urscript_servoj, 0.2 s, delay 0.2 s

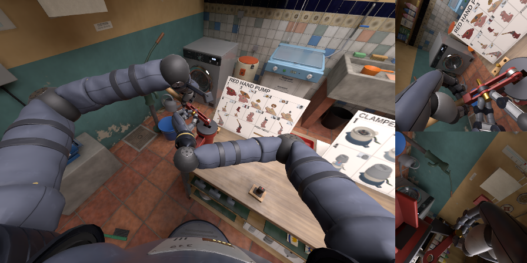R joints 65 8 -93 114 -20 -95 -3, 521 60 277, 90 -44 -8, 43 90 -4, 10, tips 15 33 124, 24 58 125, 6 58 125, -10 43 56, -22 42 51. L joints 88 31 -77 109 52 -89 42, 564 88 302, 15 30 -94, -90 43 -1, 12, tips 15 -33 124, 24 -60 125, 7 -60 126, -10 -43 56, -22 -41 51. Torso joints 786. Base. Head 5 50. Camera 128 6 643, 64 5 -77, 8 -100 0
servoj([1.1380, 0.1438, -1.6189, 1.9964, -0.3541, -1.6571, -0.0500]) # right
rq_move(229) # right
set_thumb([0.015, 0.033, 0.124]) # right
set_index([0.024, 0.058, 0.125]) # right
set_middle([0.006, 0.058, 0.125]) # right
set_ring([-0.010, 0.043, 0.056]) # right
set_little([-0.022, 0.042, 0.051]) # right
servoj([1.5283, 0.5487, -1.3507, 1.9087, 0.9005, -1.5605, 0.7268]) # left
rq_move(223) # left
set_thumb([0.015, -0.033, 0.124]) # left
set_index([0.024, -0.060, 0.125]) # left
set_middle([0.007, -0.060, 0.126]) # left
set_ring([-0.010, -0.043, 0.056]) # left
set_little([-0.022, -0.041, 0.051]) # left
set_torso([0.786])
set_base([0.000, 0.000, 0.0000])
set_head([0.0797, 0.8709])

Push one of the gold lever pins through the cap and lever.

servoj([1.1385, 0.1488, -1.6152, 1.9938, -0.3518, -1.6495, -0.0499]) # right
rq_move(210) # right
set_thumb([0.015, 0.028, 0.124]) # right
set_index([0.024, 0.062, 0.125]) # right
set_middle([0.006, 0.062, 0.126]) # right
set_ring([-0.011, 0.043, 0.055]) # right
servoj([1.5296, 0.5478, -1.3499, 1.9083, 0.9017, -1.5619, 0.7262]) # left
rq_move(255) # left
set_thumb([0.017, -0.056, 0.116]) # left
set_index([0.021, -0.047, 0.120]) # left
set_middle([0.006, -0.050, 0.121]) # left
set_little([-0.021, -0.041, 0.051]) # left
set_base([0.000, 0.000, 0.0001])
set_head([0.0818, 0.8709])
